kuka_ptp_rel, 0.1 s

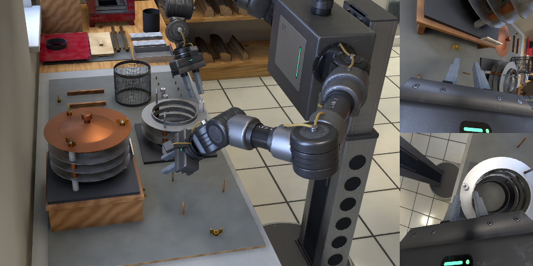R joints 108 36 -108 124 -49 22 -115, 397 -112 175, -23 44 -87, 88 47 0, 28. L joints 90 58 -100 119 -36 -12 -37, 555 225 138, 47 -52 -71, -14 -84 52, 30. Torso joints 721. Base. Camera 770 1452 1019, -21 -82 -53, -97 22 3

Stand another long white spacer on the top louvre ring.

R: PTP_REL {A1 -0.16, A2 3.11, A3 -0.37, A4 1.22, A5 -0.56, A6 -2.43, A7 2.56}
R: GRIP(34.4)
